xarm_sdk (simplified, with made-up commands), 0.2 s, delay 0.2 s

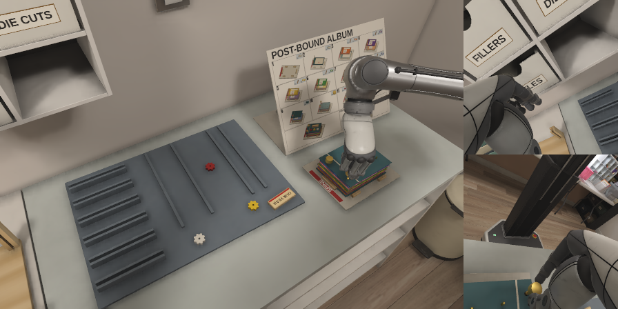R 437 -382 869, 3 0 -100, -72 70 -3, 7, tips 16 33 134, 17 65 136, 7 48 73, -11 45 65. L 673 250 1167, 0 0 -100, -100 0 0, 104, tips 9 10 133, 25 -112 135, 7 -113 135, -11 -113 131. Base. Camera 253 168 1473, 51 -44 -74, -65 -76 0
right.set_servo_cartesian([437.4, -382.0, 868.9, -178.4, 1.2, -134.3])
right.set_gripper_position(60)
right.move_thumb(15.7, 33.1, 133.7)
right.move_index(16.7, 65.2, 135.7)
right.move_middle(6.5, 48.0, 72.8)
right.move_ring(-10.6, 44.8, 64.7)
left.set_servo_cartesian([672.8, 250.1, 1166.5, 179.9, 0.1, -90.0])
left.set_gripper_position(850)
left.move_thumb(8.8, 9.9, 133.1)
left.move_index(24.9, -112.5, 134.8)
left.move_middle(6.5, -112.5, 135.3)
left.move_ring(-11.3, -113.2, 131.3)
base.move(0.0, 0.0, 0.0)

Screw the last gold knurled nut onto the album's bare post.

right.set_servo_cartesian([436.8, -382.2, 858.1, -177.9, 1.3, -134.2])
right.set_gripper_position(0)
right.move_thumb(16.2, 37.7, 132.4)
right.move_index(17.3, 60.4, 134.0)
right.move_middle(6.4, 47.9, 72.5)
right.move_ring(-10.6, 44.3, 65.1)
left.set_servo_cartesian([673.1, 250.2, 1166.3, 179.9, 0.0, -90.0])
